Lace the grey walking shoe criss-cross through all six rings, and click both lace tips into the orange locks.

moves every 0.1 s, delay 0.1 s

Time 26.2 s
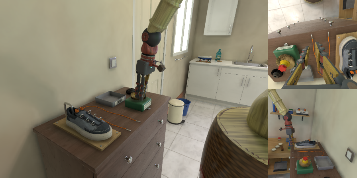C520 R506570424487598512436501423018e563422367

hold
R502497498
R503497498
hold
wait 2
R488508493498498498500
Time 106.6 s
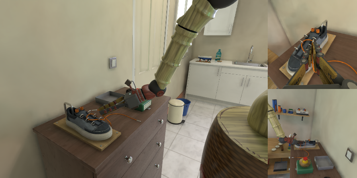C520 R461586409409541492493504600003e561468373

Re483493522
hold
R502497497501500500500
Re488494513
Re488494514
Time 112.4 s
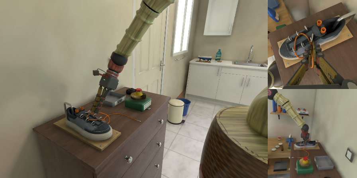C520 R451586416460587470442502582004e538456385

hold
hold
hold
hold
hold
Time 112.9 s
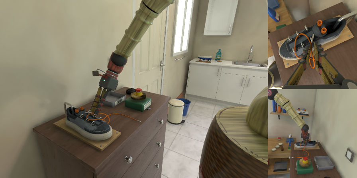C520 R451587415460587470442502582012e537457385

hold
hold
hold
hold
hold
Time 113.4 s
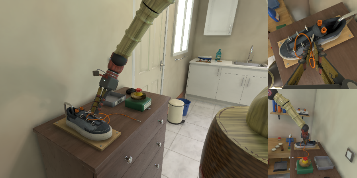C520 R451587415460587470442502582012e537457385

hold
hold
hold
R502500500
R504502501
R506503502
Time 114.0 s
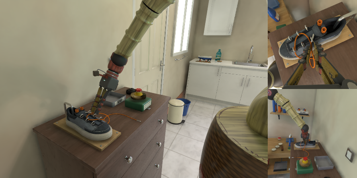C520 R451587416460587470442502582012e538457385

R505502501
R504500500
R502499499
hold
R501498499500500500488
hold
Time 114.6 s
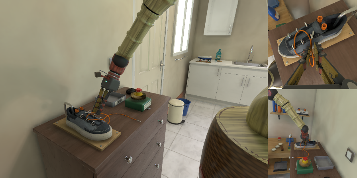C520 R453589416460587470442502582012e538458386

R501498499
hold
hold
hold
hold
hold
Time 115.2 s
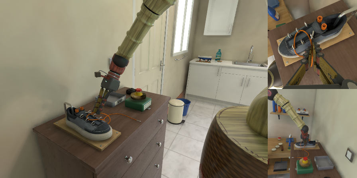C520 R452589417460587469442502582003e538458386

hold
hold
R501498498500499500500
R499497498500497500500
R496495498501494500500
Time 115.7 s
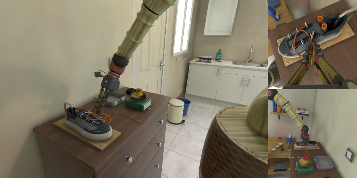C520 R453589416460587469442502581002e538458386

R494494498501493500500
R495494498500493500510
R498496498500495500509
hold
hold
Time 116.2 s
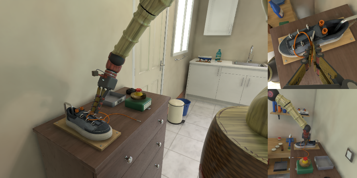C520 R450587416464587466433502575002e536459387

hold
hold
R500498499
hold
hold
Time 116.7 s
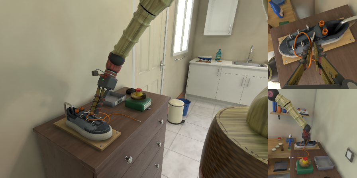C520 R450587416464587466433502575011e536459387

hold
R503493500
R504487501
R504480502
R502479500501501500500
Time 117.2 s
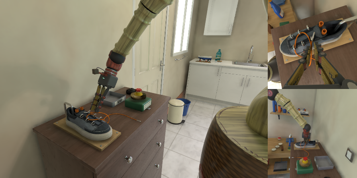C520 R451585417464587466434502575011e536457387

R497484495504505498500
R490490488509510496500
R485495482513514494500
R482496480516516494500
R481497480516517494500
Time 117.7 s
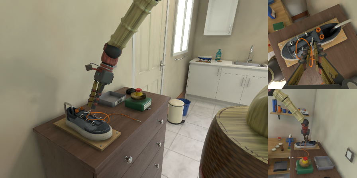C520 R447579413465592483445495584011e537449378

R482498482515516495500
R488498488510511497500
hold
hold
hold
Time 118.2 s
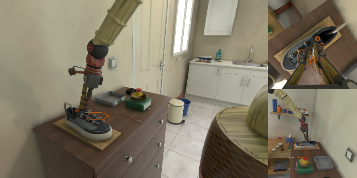C520 R440579406469595506461482590011e532444366

hold
hold
hold
R500499499
R500499499
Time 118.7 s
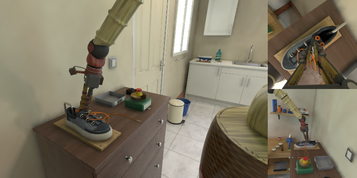C520 R440579407469595505461482590011e533444366

hold
hold
R501503502500498501500
R501508504499496503500
R500510504
R500507503
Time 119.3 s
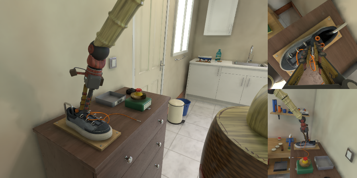C520 R440581407468595504459482589011e532446368

R500506500
R501506499
R500504499
R500504500501499500489
hold
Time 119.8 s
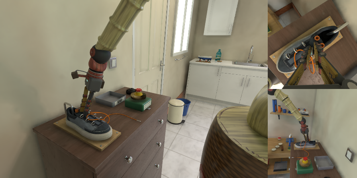C520 R440583408466594503458482589011e531448369

R500504500500500500500
hold
hold
hold
hold
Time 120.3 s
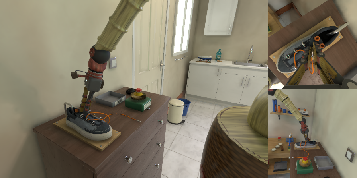C520 R439583408467594503458482589005e531448369

hold
hold
hold
R501501499499499502500
R501499499499499504500
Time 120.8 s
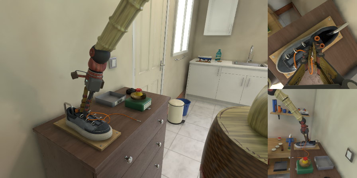C520 R439583408467594503458482589004e531448369

R501497498497499506500
R500495498496498508500
R500494498495498511500
R500493498494497512500
R500492497495495512500
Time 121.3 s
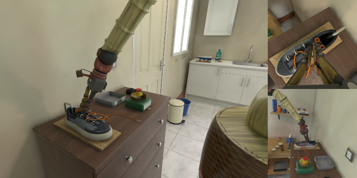C520 R439582408455589497458482589004e536449370

R499491496496493511500
R497491494496491510500
R495488492496490508500
R490482490493493504500
R486475490489497500500
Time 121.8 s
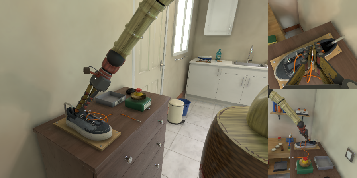C520 R437578405442580483449481584004e542454371

R483471492486500498500
R484469494486502498500
R487464498490507501500
R490459502494512504500
R492454505496515506500
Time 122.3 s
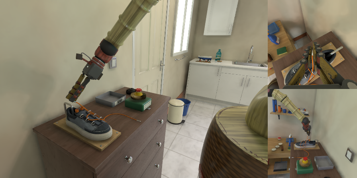C520 R429563403442576470453499588004e539451374

R494455507497514505500
R495459507499512504500
R495465506500510503500e509489490
R496467504500508502500e507490491
R497467504499507502500e507489492
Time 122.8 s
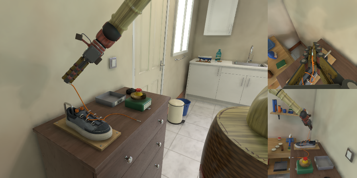C520 R426545406431570481472499596004e547441368

R498465504500506502500e507488493
R499467503500506502500
R498467503500507502500
R497466504500507502500
R498467504500506502500
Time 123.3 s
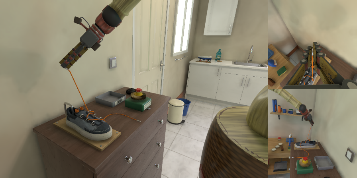C520 R424527409427567489485500599004e552435363

R498469503500506502500
R499478502
hold
hold
hold
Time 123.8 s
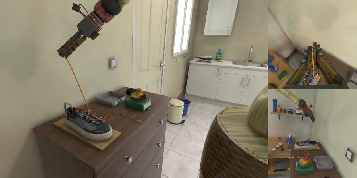C520 R423517410425566494492499600004e555430361

hold
hold
hold
R503497499
hold
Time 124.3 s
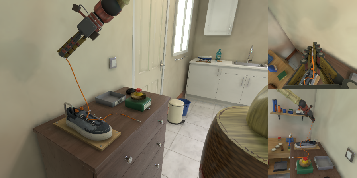C520 R423517410425566494492499600004e555430361

R502498499
hold
hold
hold
R508513514500505496500
R516528529499509492500
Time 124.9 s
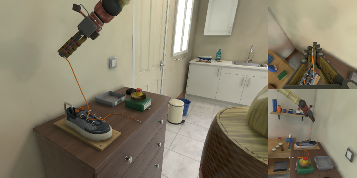C520 R423517410425566494492499600004e556430361

R520539538499511490500
R519538539499511490500
R519537539499511490500
R519537538499511490500
R519538537500511489500
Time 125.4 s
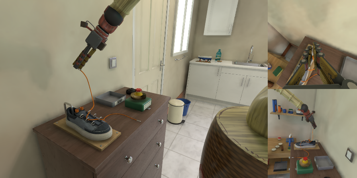C520 R431535428436577504508502600004e550433369

R518539535500511488500
R516541532499511487500
R514545528497509486500
R511549523496507485500
R509552519496505484500
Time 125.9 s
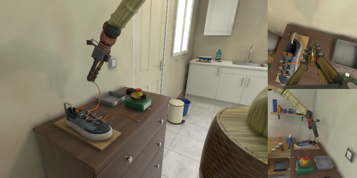C520 R439556446455589511526501597004e539440381

R507553515496504482500
R506553512495504482500
R504550510495505482500
R503546509495504483500
R500539507497503488500
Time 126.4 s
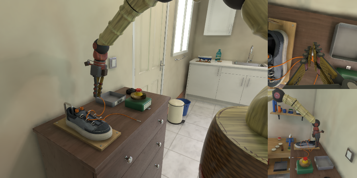C520 R442584454485599505534501594004e523463393

R499535505498502493500
R497530503499501496500
R497525502499501497500
R497520501
R498515500500500500510
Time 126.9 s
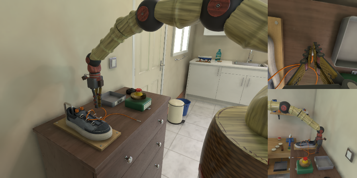C520 R440602458500600500538500593004e514484399

R500508499
hold
hold
hold
hold
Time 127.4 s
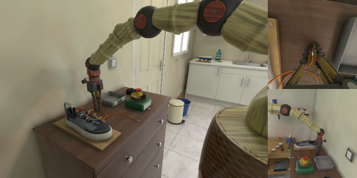C520 R439607458500600500538500593009e513489400

hold
hold
hold
hold
hold
